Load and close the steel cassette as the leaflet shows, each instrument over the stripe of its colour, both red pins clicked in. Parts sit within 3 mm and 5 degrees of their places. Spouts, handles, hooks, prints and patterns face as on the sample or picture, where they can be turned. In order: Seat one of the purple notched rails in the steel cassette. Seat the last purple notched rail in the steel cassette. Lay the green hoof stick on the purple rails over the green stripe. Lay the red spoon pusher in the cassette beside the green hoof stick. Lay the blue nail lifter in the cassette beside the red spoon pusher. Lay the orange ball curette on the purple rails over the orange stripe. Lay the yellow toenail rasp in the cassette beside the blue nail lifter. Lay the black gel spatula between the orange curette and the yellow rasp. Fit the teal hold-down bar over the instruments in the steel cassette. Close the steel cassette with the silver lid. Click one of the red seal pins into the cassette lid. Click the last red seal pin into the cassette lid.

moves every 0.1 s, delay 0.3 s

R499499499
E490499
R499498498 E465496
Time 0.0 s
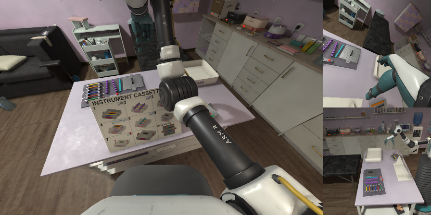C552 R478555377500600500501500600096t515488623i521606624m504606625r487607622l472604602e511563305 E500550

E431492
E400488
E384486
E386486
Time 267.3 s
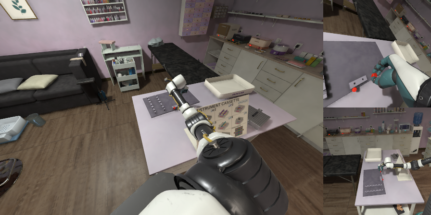C545 R539647422500600500548500588008t515534625i524557625m506557626r490542557l478541552e542611320 E460545

R500443498t500508498i499496499m500495498
R501455498l501500500
R500470499r500499501l501499501
R499483499
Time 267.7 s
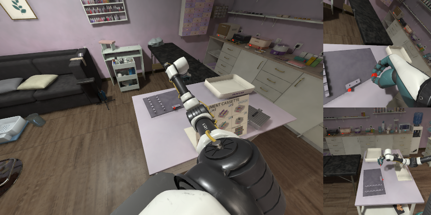C545 R539618422500600500548500588007t516534625i524556625m506556626r490543556l478542551e543603326 E460545

R499492498
hold
hold
hold
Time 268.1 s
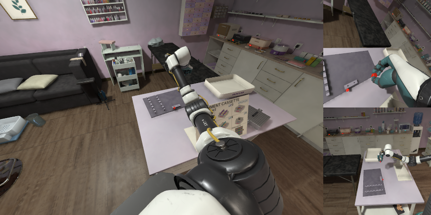C545 R539607422500600500548500588008t516534625i524557626m506557626r490542557l478541552e541597330 E460545

B498498500
B494492500
B488485500
B483479500
B481477500
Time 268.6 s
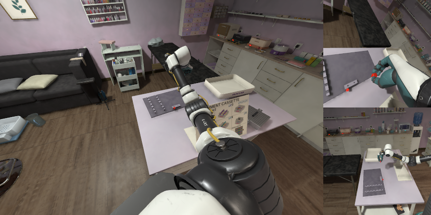C546 R539607422500600500548500588008t516534625i524557626m506557626r490542557l478541552e541597330 E460545

B483478500
B488485500
Rt499508497m500496498 B494493499
B498497492
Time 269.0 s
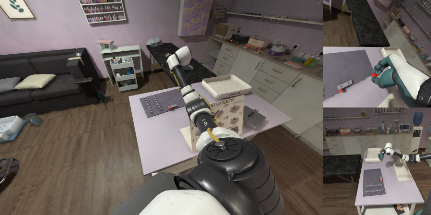C546 R540607422500600500548500588008t516534625i524557626m506557626r490542557l478541552e542597330 E460545

R493498499 B498495478
B495490461
B492485446
B490482437
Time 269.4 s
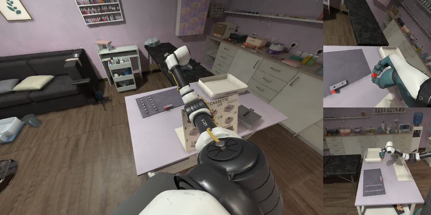C546 R537607421500600500548500588008t515534624i524557626m506557626r490542557l478541552e539597330 E460545

B489481432
B489482433
B490484439
B492486447
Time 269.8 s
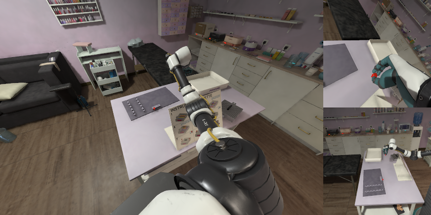C546 R540607422500600500548500588008t515534624i524556626m506557626r490542557l478541552e543597329 E460545

B494490461
B497494478
hold
hold
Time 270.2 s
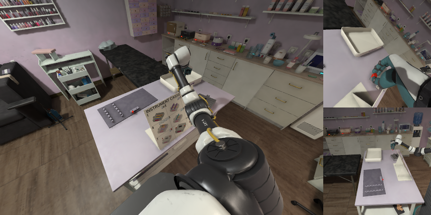C546 R538607421500600500548500588008t515534624i524556626m506557626r490542557l478541552e539597330 E460545

hold
hold
hold
hold
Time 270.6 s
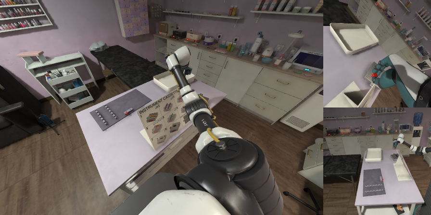C546 R538607421500600500548500588008t515534624i524556626m506557626r490542557l478541552e540597330 E460545

R505497502500498500500
R510496507500496500500
R521498514500491499500
R531503519500486499500
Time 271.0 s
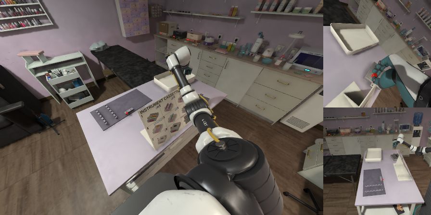C545 R539607422500600500548500588008t515534624i524556626m506557626r490542557l478541552e541597330 E460545

R540516521500480499500
R544529518501475499500t500509498i499495498m500495498
R543542509501472500500t500510498m500494498r500501499
R537549499501471501500t500511497l500501499
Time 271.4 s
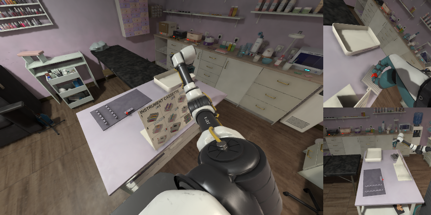C545 R547608427501600499537501593008t515534624i524556626m506557626r490542557l478541552e545592331 E460545

R529555488501473501500
R522555481501476500500
R517557474501479500500m499494497
R512554471501482501500
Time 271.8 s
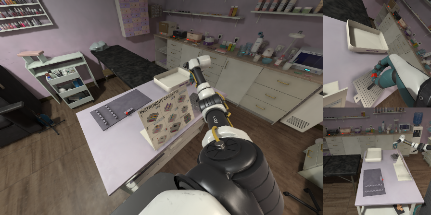C546 R562621432501600499505501600008t515534625i524556625m506557626r490543557l478541552e557590329 E460545

R507549469500486501500
R504540472500490501500t500509497
R501528479500494500500t500508498i499496498m500495498
R500516486500497500500t500507498m500496498
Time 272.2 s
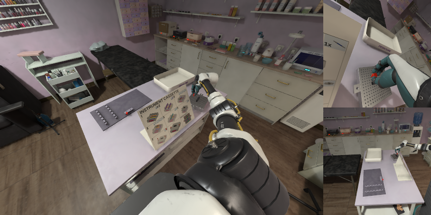C546 R571648424501600500470500595007t515534625i524556625m506557626r490543556l478542551e568594321 E460545

R499506492r500500501l501499501
Rt500508498
hold
hold
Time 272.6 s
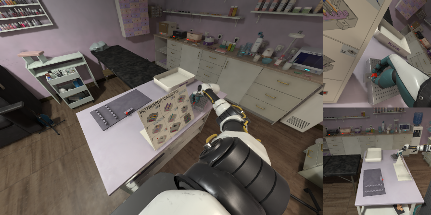C545 R572661416500600500460500592008t515534625i524556625m506557626r490543556l478542551e574597315 E460545

hold
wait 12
R498501497
R497504497
R497506497
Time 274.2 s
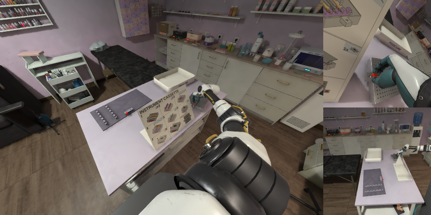C545 R572662415500600500460500592008t515534625i524556625m506557626r490543557l479541552e574597315 E460545

R498506497
hold
R499500498
Rt500509497
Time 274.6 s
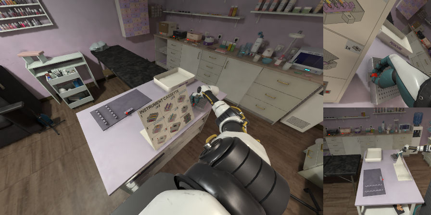C545 R571665415500600500460500592008t515534625i524556625m506557626r490543557l479541552e573598315 E460545

Rt500511497m500495498r500500499
Ri499496499l500500499
Ri499495499
Rl500501499
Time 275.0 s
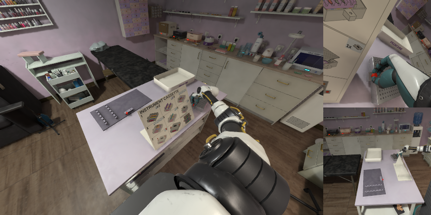C545 R571665415500600500460500592008t515534624i524556625m506557626r490543557l479541552e572598316 E460545

hold
hold
Rt501518494i498492497m500491496l500500501
R499500497t503527489i497488495m500487494
R499504496t503528488i497487494m499486493
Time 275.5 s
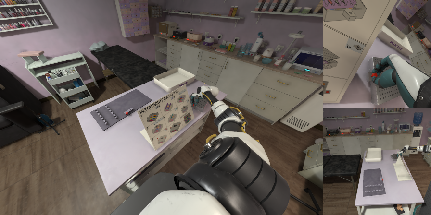C545 R571665415500600500460500592007t515534625i524556625m506557626r490543556l478542551e572598316 E460545

R500508496l501500500
R500512495i497487494m499485492
R500514496
R500517495
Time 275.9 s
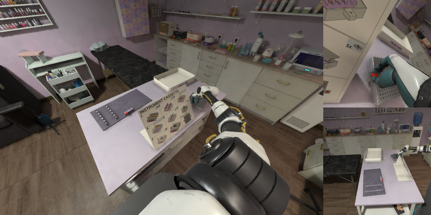C545 R571665415500600500460500592006t515536624i524556625m506557626r490543556l478542552e573599315 E460545

R499521493
R499524492
R500527492
R500524493
